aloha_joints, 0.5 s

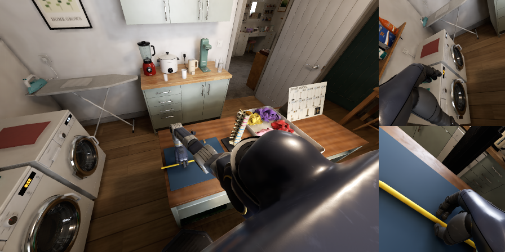R joints 21 44 -24 29 26 -108 -165, 439 -300 872, -1 0 -100, -91 41 0, 15, tips 16 34 123, 23 65 124, 6 64 124, -10 41 63, -21 40 57. L joints 66 91 -49 93 77 -97 22, 494 348 1363, 0 0 -100, -100 0 0, 96, tips 15 12 123, 21 -106 124, 4 -106 125, -13 -107 122, -28 -104 102. Torso joints 760. Base. Head -40 45. Camera 94 -52 1626, 54 -46 -70, -64 -76 0
[1.146, 1.593, -0.852, 1.615, 1.343, -1.699, 0.375, 1.00, 0.015, 0.012, 0.123, 0.021, -0.106, 0.124, 0.004, -0.106, 0.125, -0.013, -0.107, 0.122, -0.028, -0.104, 0.102, 0.375, 0.777, -0.413, 0.505, 0.457, -1.881, -2.887, 0.16, 0.016, 0.034, 0.123, 0.023, 0.065, 0.124, 0.006, 0.064, 0.124, -0.010, 0.041, 0.063, -0.021, 0.040, 0.057, 0.760, 0.000, 0.000, 0.000, -0.700, 0.779]

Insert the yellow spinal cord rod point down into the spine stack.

[1.146, 1.593, -0.852, 1.614, 1.343, -1.699, 0.376, 1.00, 0.015, 0.012, 0.123, 0.021, -0.106, 0.124, 0.004, -0.106, 0.125, -0.013, -0.107, 0.122, -0.028, -0.104, 0.102, 0.383, 0.768, -0.413, 0.542, 0.456, -1.908, -2.878, 0.26, 0.015, 0.026, 0.125, 0.024, 0.067, 0.126, 0.006, 0.066, 0.125, -0.010, 0.040, 0.065, -0.021, 0.040, 0.058, 0.760, 0.000, 0.000, 0.000, -0.699, 0.779]
